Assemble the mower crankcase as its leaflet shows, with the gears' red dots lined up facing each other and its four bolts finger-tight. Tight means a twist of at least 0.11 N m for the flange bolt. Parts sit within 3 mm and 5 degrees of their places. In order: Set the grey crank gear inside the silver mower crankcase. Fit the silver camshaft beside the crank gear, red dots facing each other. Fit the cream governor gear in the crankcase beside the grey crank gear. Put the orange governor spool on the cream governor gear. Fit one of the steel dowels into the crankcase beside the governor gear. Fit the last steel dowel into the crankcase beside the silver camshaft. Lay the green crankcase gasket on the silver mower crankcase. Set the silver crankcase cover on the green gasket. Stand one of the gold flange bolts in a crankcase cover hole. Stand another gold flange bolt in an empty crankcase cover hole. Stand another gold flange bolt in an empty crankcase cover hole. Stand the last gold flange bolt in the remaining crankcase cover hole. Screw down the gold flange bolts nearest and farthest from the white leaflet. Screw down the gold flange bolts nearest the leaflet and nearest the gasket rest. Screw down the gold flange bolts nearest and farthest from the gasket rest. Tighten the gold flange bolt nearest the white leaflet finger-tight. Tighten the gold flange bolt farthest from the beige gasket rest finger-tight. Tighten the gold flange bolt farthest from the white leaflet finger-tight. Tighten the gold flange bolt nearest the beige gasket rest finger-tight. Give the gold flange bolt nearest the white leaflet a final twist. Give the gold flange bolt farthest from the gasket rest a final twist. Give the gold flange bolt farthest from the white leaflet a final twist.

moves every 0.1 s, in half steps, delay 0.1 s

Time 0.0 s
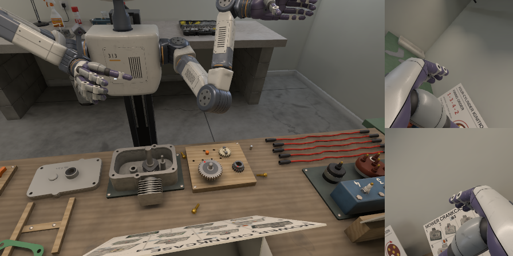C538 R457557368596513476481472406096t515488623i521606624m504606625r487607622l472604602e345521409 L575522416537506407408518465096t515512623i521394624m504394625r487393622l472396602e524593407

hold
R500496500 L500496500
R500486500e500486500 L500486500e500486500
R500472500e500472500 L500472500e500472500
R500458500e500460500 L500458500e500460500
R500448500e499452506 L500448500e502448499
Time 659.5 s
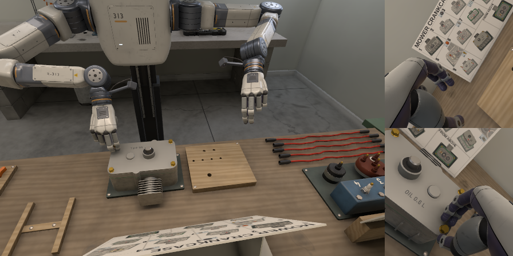C538 R440621376501600496527496404019t515530625i523564625m506564625r490540566l478539559e350563394 L551595387515594470529525592050t515485624i524421626m506421625r490460566l479461560e585542498

hold
hold
hold
R496474498497498500500t500498500i500502501m500502500
R489448498494496499500t500486500i500514501m500514500
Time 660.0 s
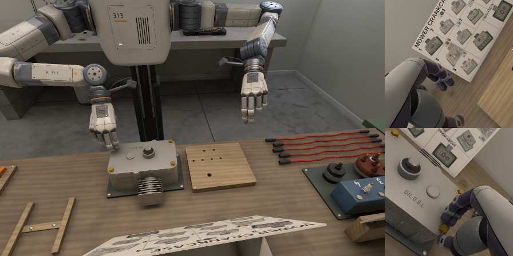C538 R440618377501600496527496404019t515530625i523564625m506564626r490540566l478539559e349562394 L551595387515594470529525592050t515485624i524421626m506421625r490460566l479461560e585542498

R462430495487488499500t500475500i500525500m500524500
R435428492481478501500m500522500
R413432488477472502500e388444576
R405440486474470501500e383448602
R402450486474470498500
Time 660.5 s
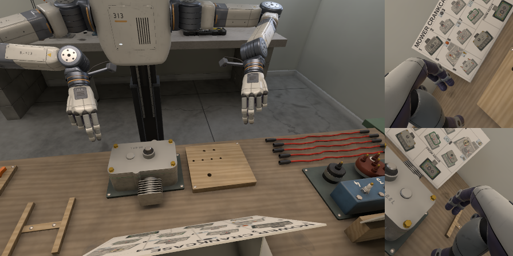C538 R423601373503598480544481412069t515505625i523589625m506589626r490540566l478539559e328550409 L551595387515594470529525592050t515485624i524421626m506421625r490460566l479461560e585542498

R410460487476470497500
R441474493484480499500
hold
R500500497
hold
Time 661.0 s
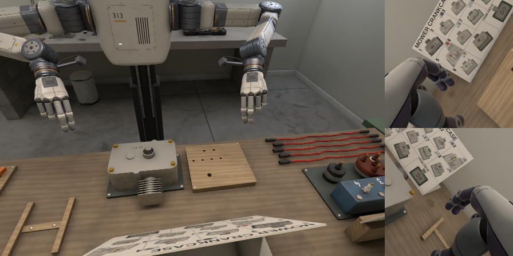C538 R411595371507595469556471422070t514505625i523589625m506589626r490540566l478539559e314546427 L551595387515594470529525592050t515485624i524421626m506421625r490460566l479461560e585542498

hold
hold
hold
R498502501
hold
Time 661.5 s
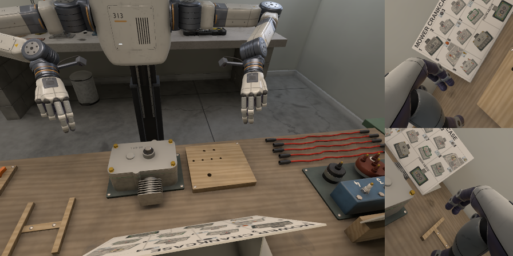C538 R411595371507595470556471422070t514505625i523589625m506589626r490540566l478539559e314546427 L551595387515594470529525592050t515485624i524421626m506421625r490460566l479461560e585542498

hold
hold
hold
hold
hold
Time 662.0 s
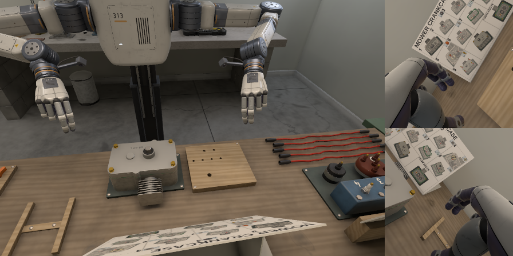C538 R411595371507595470556471422070t514505625i523589625m506589626r490540566l478539559e314546427 L551595387515594470529525592050t515485624i524421626m506421625r490460566l479461560e585542498

hold
hold
hold
hold
hold
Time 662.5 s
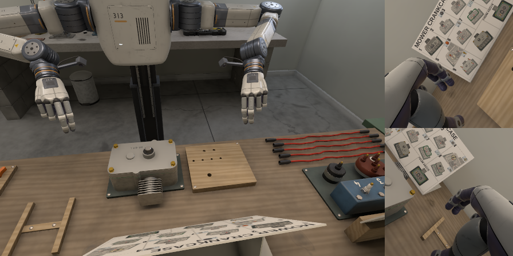C538 R411595371507595470556471422070t514505625i523589625m506589626r490540566l478539559e314546427 L551595387515594470529525592050t515485624i524421626m506421625r490460566l479461560e585542498

hold
hold
hold
hold
hold
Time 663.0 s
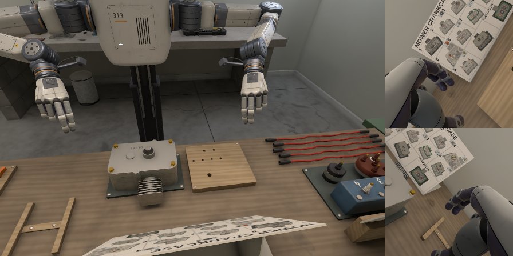C538 R411595371507595470556471422070t514505625i523589625m506589626r490540566l478539559e314546427 L551595387515594470529525592050t515485624i524421626m506421625r490460566l479461560e585542498

done
